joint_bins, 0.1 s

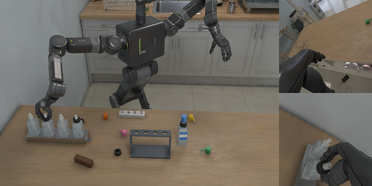R joints 46 108 -69 86 74 -92 127, 138 -741 1023, 0 0 -100, -81 -58 0, 27, tips 8 25 124, 24 66 125, 6 67 125, -10 43 56, -22 42 51. L joints -15 124 28 125 90 -55 58, 406 274 1188, 0 0 -100, -100 0 0, 96, tips 15 12 123, 21 -106 124, 4 -106 125, -13 -107 122, -28 -104 102. Torso joints 373. Base. Camera 1427 -980 2014, -68 45 -57, 57 82 -2

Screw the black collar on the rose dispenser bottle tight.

128 126 129 125 129 125 132 32 129 128 127 128 128 128 128 128 128 128 128 128 128 128 128 128 128 128 128 128 128 128 255 128 128 128 128 128 128 128 128 128 128 128 128 128 128 128 128 128 128 128
